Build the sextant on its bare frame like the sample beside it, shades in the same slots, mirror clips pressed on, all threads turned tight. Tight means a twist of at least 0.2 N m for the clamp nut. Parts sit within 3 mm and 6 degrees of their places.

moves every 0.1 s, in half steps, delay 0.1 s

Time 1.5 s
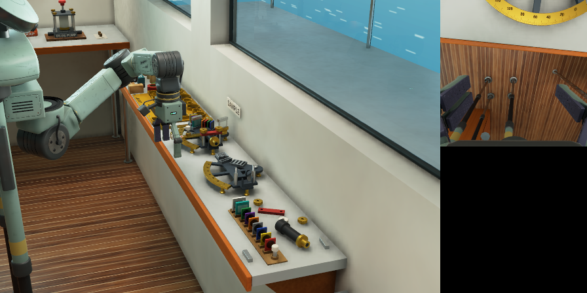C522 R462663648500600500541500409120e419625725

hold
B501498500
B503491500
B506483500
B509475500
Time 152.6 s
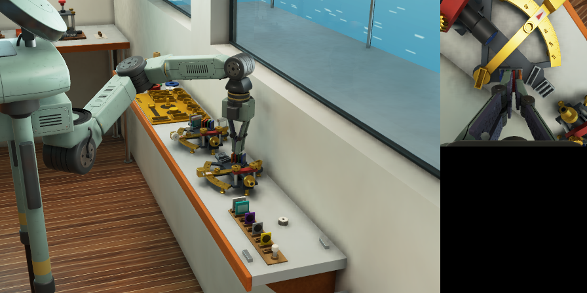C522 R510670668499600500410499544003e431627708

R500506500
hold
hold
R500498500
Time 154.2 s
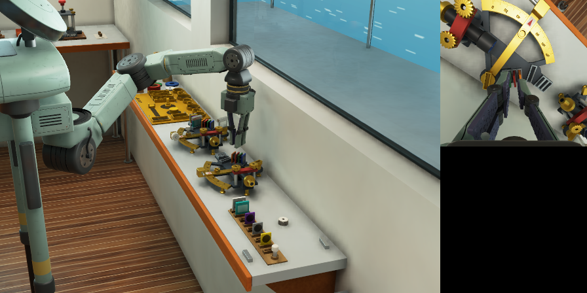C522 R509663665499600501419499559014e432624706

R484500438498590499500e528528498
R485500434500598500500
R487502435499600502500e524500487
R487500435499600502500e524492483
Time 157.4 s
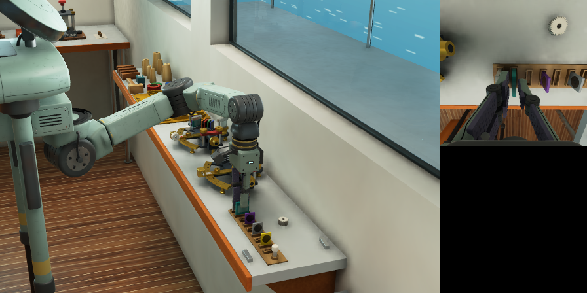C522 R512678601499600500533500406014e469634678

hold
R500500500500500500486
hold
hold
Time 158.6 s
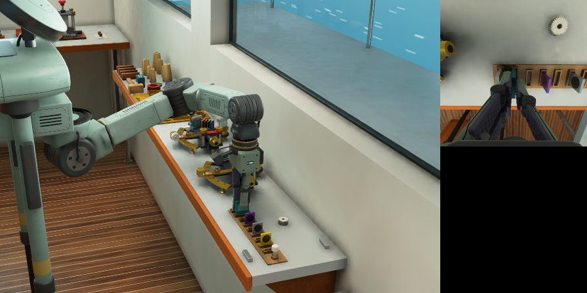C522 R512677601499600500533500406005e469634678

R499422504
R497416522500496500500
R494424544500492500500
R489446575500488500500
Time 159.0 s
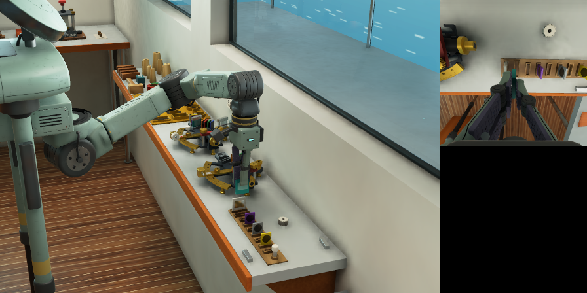C522 R512662604500600499535499406005e467628677

R484470601500486500500
R481488623502482501500
R480498630502480501500
R480502630502480501500e421502572
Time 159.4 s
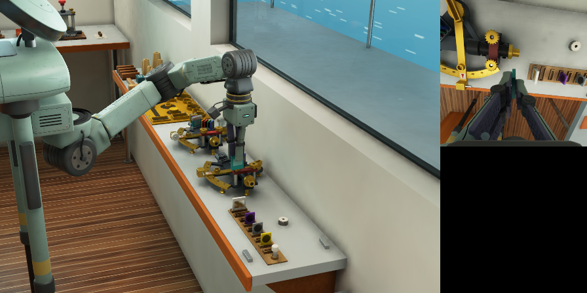C522 R509656626500600499545499411005e456626689

R482502631502478501500e410486564
R480500630502480501500e412488553
R481502626502480501500e424504547
R482510617502482501500
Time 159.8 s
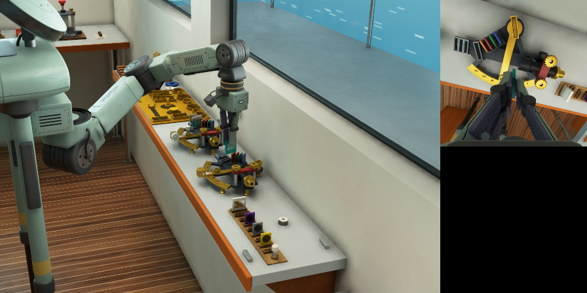C522 R505656653500600499558500419005e438625703

R486518595502484501500
R489532568502490501500e455506523
R495540538500494500500e462494513
R499542516e477500508
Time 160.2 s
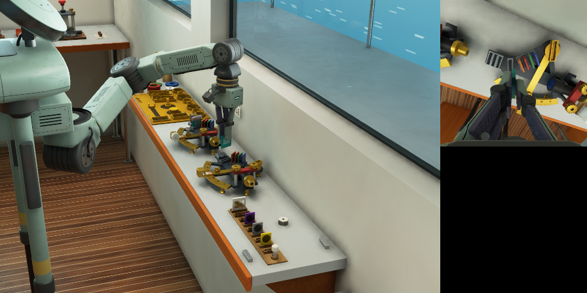C522 R502661671499600500566500425005e427628710

R499540504e490510508
R500532500
R500518500
R498508499
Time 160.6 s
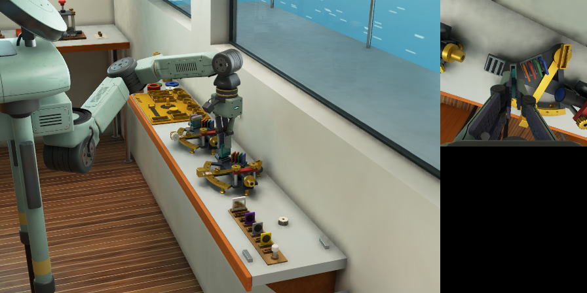C522 R502668672499600499566500425005e424629712

hold
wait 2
R502500501
R502502501
R502504501502500501500
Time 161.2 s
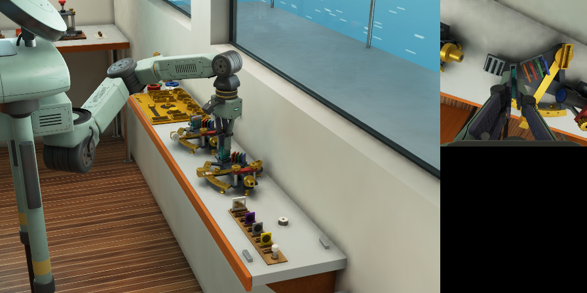C522 R502669672499600499566500425005e423630712

R502506501
R500506500
R500508500
R500508500
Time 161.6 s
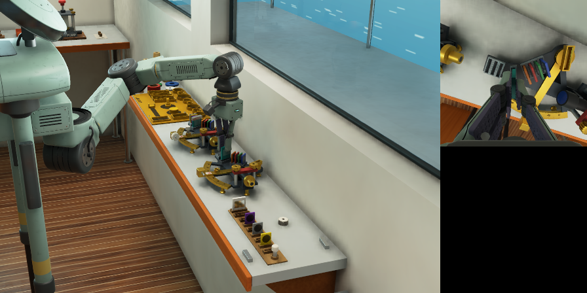C522 R502670673499600500566501425005e424630712

R500510500
R500510500
R500510500
R500508500
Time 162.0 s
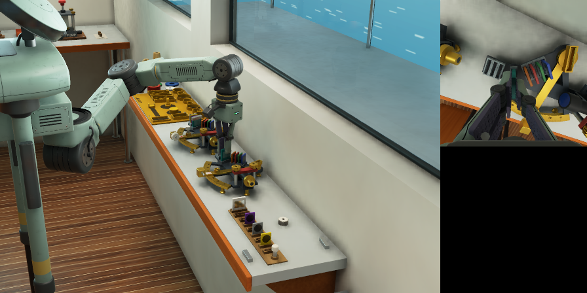C522 R502672673499600500566501425005e424631712

hold
hold
hold
R500500500500500500510
R500500500500500500506
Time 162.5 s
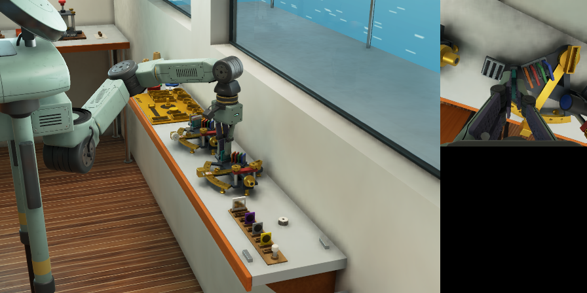C522 R502673673499600500566501425005e424631712

hold
hold
R500492500
R500480500
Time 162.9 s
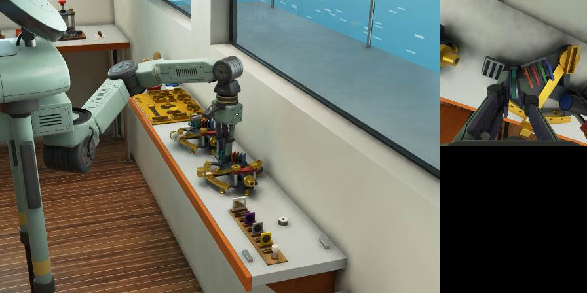C522 R502673673499600500566501425012e424631712

R501464498
R501448498
R502452487
R506470467500504500500
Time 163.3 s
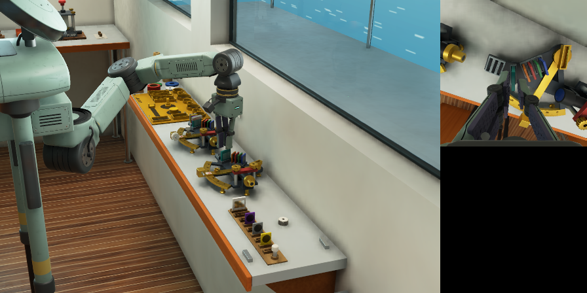C522 R502666673499600500566501425012e424628711

R511490439500508500500
R515500411500512500500
R521500388500516500500
R524500378500516500500
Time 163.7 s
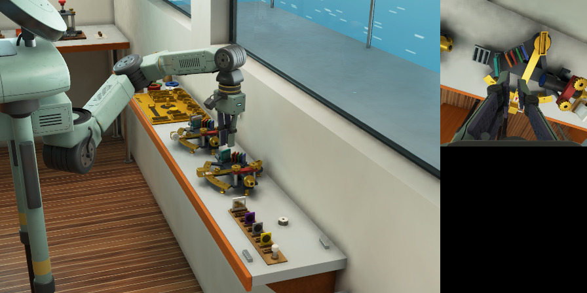C522 R504662660499600500562501422012e431625707

R523500368498518499500
R522500369498518499500
R523504372500516500500
R523510372500516500500e571488425
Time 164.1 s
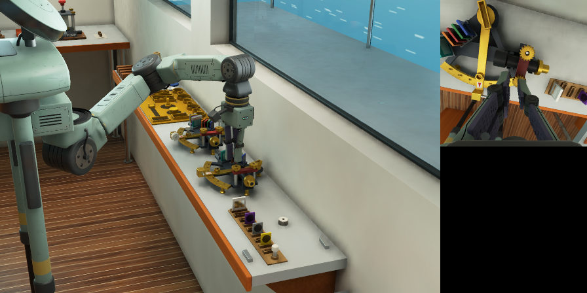C522 R509662634499600500552501414012e447622695

R524520371498518499500e569494421
R523530372498518499500
R522540377498516499500
R520542394498514499500
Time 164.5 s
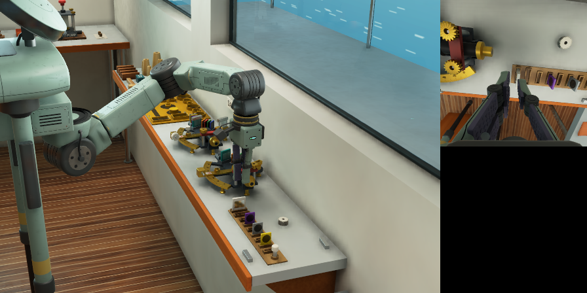C522 R514666606499600501541501409012e463621678

R516534421498510499500
R510524451498506499500
R505514479499504497500
hold
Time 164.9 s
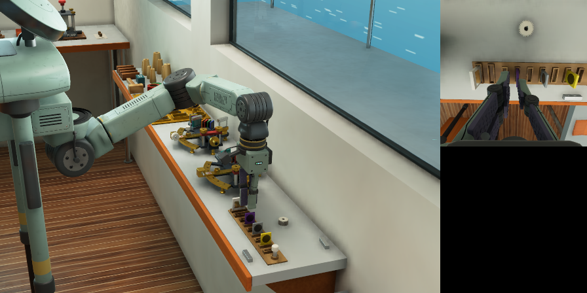C522 R517673589499600501534501406012e472625665

R501502498498500499500
hold
hold
R499510502
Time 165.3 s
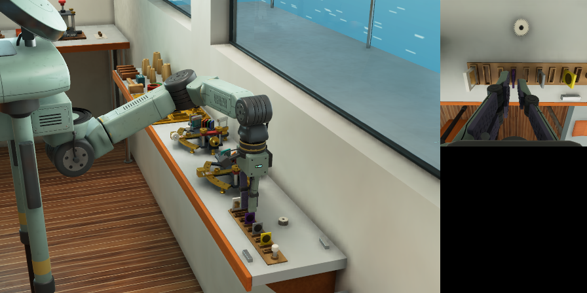C522 R517674587500600500533500406012e472625665

R500522500497500501500
R500530500
R502528501
R500518500
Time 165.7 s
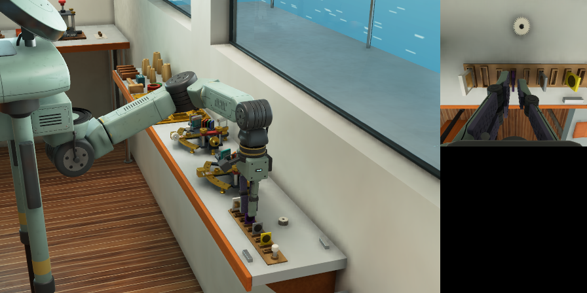C522 R517678588500600499533499406012e472627666

R500508500
hold
hold
R498500499500500500488
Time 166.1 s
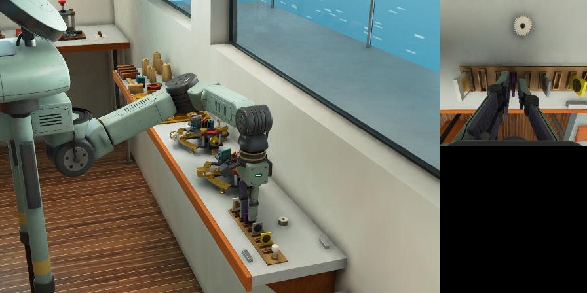C522 R517680588500600499533499406012e473628666

hold
hold
hold
hold
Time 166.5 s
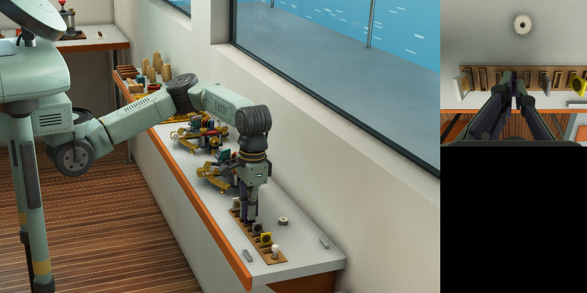C522 R517681588500600499533499406004e473628666

hold
hold
hold
R500486500
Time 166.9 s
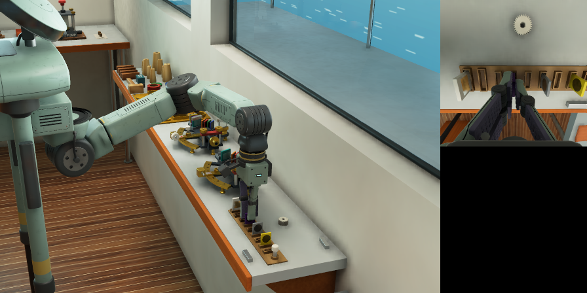C522 R517680587500600499533499406003e473628666

R500470500
R500442500
R499422504
R497418522
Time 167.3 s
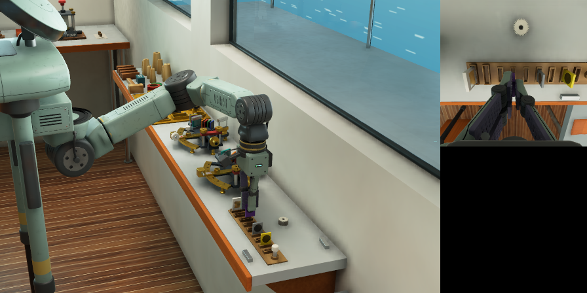C522 R517672588500600499533499406003e472625665

R493430546
R485452577
R481476601
R478492619
